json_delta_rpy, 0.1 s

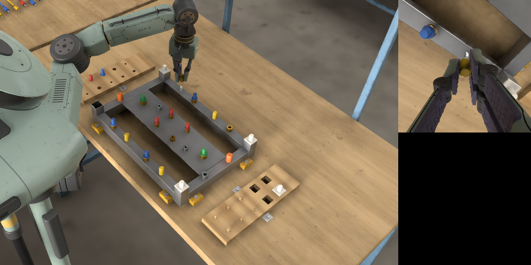R 771 70 115, 0 0 -100, -49 87 0, 12. Base. Camera -139 -736 1146, 54 42 -73, 67 -74 6

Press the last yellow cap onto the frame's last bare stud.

{"arm": {"position": {"x": 0.5, "y": 1.0, "z": -0.5}, "grip": 0.00}}
